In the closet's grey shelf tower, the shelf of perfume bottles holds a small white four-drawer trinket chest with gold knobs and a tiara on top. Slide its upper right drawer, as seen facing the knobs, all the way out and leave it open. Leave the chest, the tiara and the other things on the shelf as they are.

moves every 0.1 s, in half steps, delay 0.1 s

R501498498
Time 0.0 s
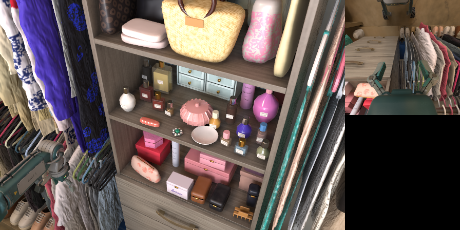C540 R394751441500600501410500543070

B501497500
B503489500
B506479499
R508496493 B509468499
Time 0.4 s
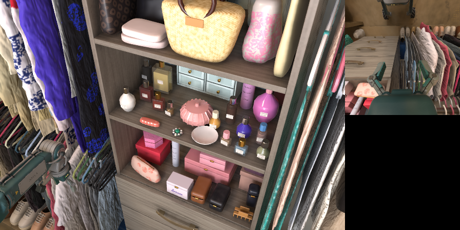C540 R396751441501600500410500543070

B511459499
B513451498
B515445497
B516441498
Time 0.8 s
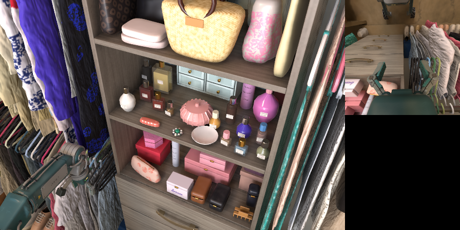C540 R417751436500600501410500544070

B517438498
B517437498
B517438498
B517440497
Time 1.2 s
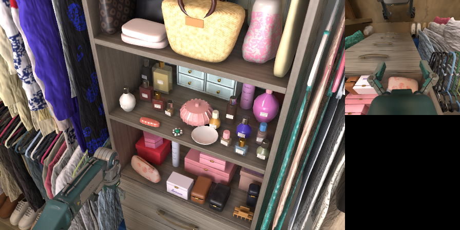C540 R446751431500600501410500544070

B516444497
B514449498
B511457499
B509465499
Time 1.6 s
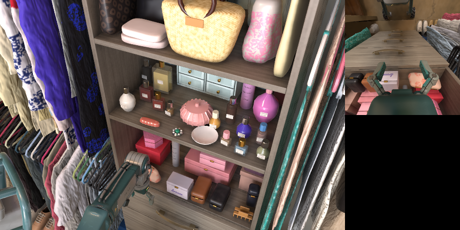C540 R472751426500600501411500545070

B507474499
B505484499
hold
hold
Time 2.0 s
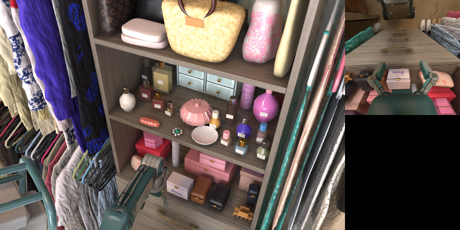C540 R482751423500600501411500545070

hold
hold
hold
R502486497506504502460 B500500500
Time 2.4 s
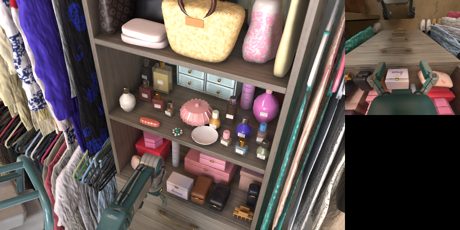C540 R481751424500600501411500545070

R504472498512510504460
R506458499516514505460
R507448498521518505463
R510440497524522508500
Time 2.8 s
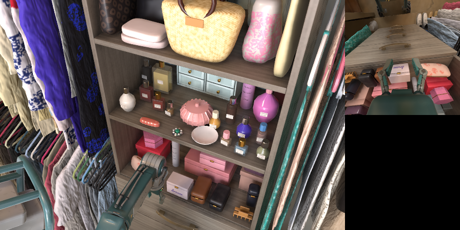C540 R482744424498599510415493552034

R511438498526522509500
R511436498528522509500
R510436497528524509500
R511436498527524507500
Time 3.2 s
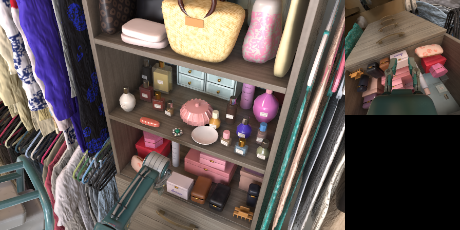C540 R484731424495595531426475562024

R513436500526522509500
R513436500527522510500
R513438500527524507500
R513436500527524507500
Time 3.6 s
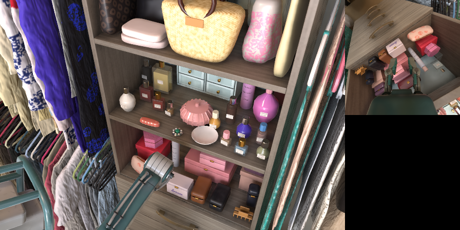C540 R486717424495586550440457568024

R514436501528524509500
R514436501528522509500
R516436502527522507500
R518436503527524507500
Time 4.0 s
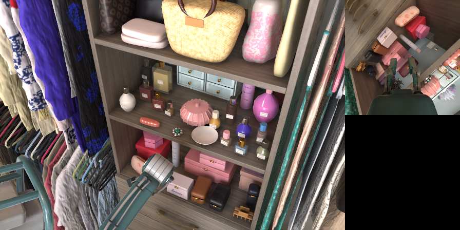C540 R489703424500574568455440566024

R519436504528524509500
R520438507528522509500
R521438508527522507500
R523440509527524507500
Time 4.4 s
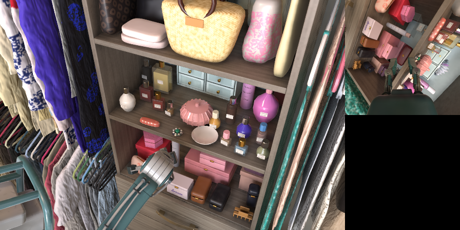C540 R493690426509559581471424558024

R523440512528524509500
R525442516528524509500
R530444520527524507500
R532448524527522507500
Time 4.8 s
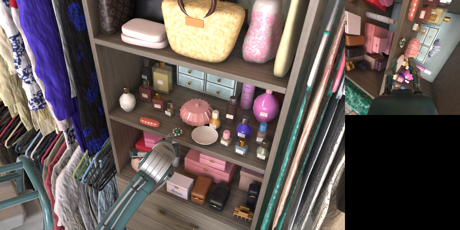C540 R498677429521542588486412545024

R533454529527522507500
R535460536528524509500
R539462541528524509500
R547468555527522507500
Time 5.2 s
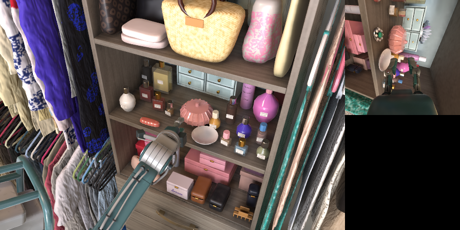C540 R506667437535526590499404528024

R553472569522520507500
R558482580516514505500
R558490586509508502500
R559500589
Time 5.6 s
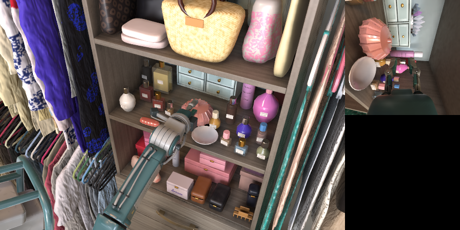C540 R516663451544515588506401514024

R556506589
R548508580
R540508570
R531508555
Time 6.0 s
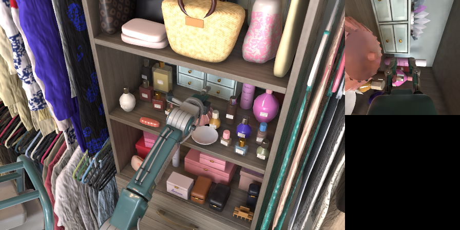C540 R528664472546515588507401513024

R525506541
R517502528
R511500516
R504498505
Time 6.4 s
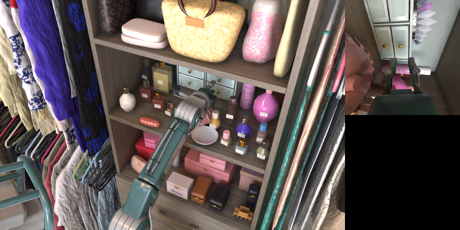C540 R533666481546515588507401513024

R501498498
hold
hold
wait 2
R501494496
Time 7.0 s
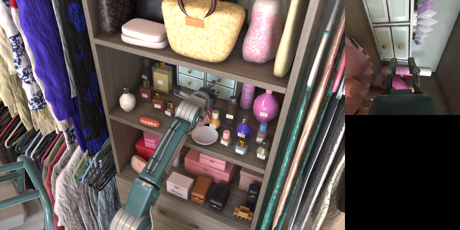C540 R534666482546514588506401513024

R500492493
hold
hold
hold
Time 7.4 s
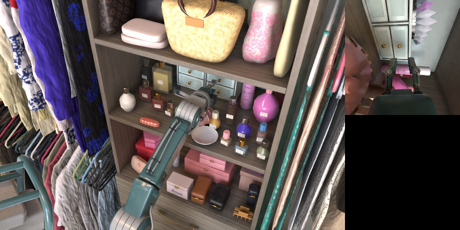C540 R534665481546514588506401513024

R506500509
R509502522499500502500
R513504532498500503500
R515502536496500502500
R517508538496500502500
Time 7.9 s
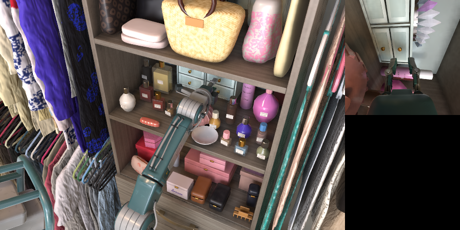C540 R535666486546516588508401514024

R515508534
R514506525499500502500
R511506518
R507504510
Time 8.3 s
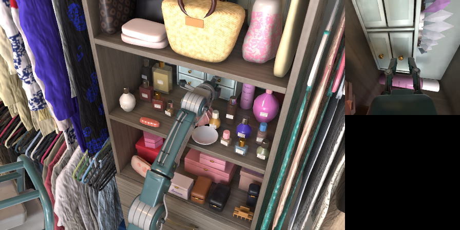C540 R538668494545519587509402517024

R504502505
R503498500
hold
hold
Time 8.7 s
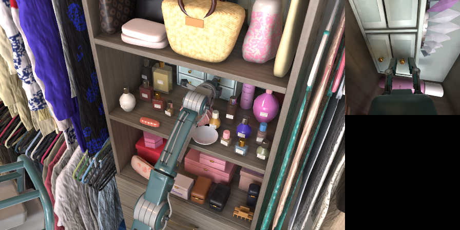C540 R540670496545519587509402517024

R500498497500500500476
hold
hold
hold
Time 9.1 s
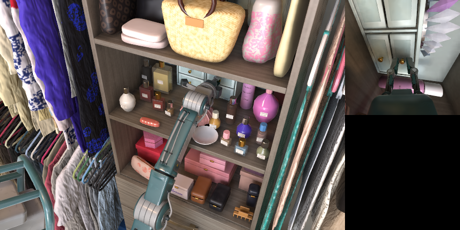C540 R540670496545519587509402517012

R501496496
hold
R499496494
R496496489500498500500
R493496482497496500500
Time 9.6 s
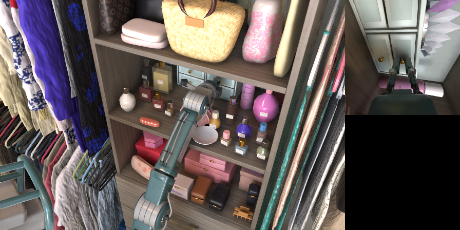C540 R540670496545519587509402517010

R487494470493496502500
R481494461491494506500
R477494453491492506500
R476494452489492504500
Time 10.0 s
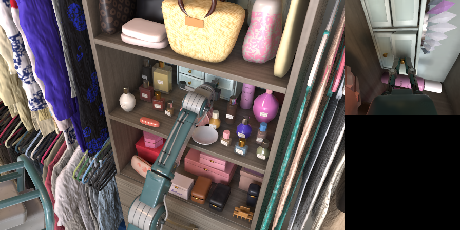C540 R537670491542524588511403522010

R476494452489492504500
R479496457489494504500
R483494462492496504500
R487496470495496504500
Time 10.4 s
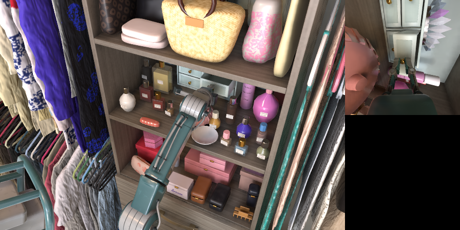C540 R532669482536532588512405530010

R491496478
R495496486
hold
R499496494
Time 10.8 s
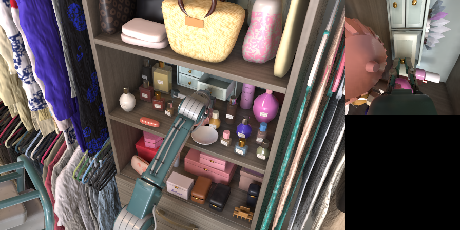C540 R530669478534535587513406532010

hold
hold
R498496493500500500510
R498496493500500500508
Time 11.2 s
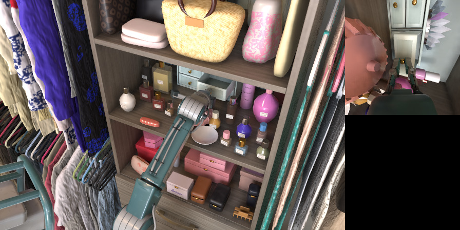C540 R530669478534535587513406532010

R498496493
R499498494
R496492485
R492488474
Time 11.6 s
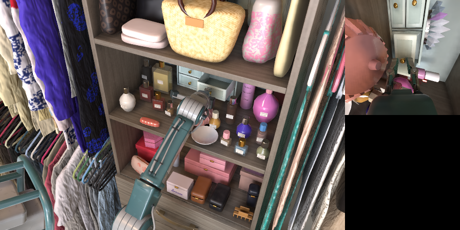C540 R529669477534535587513406532018

R483476452
R474468434500500500506
R469458417
R467456411500500500524
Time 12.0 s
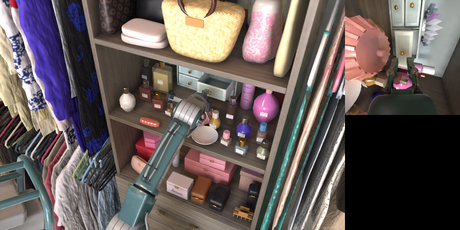C540 R526666470534535588513406532018

R465454407
R466456408
R469464417
R474470431
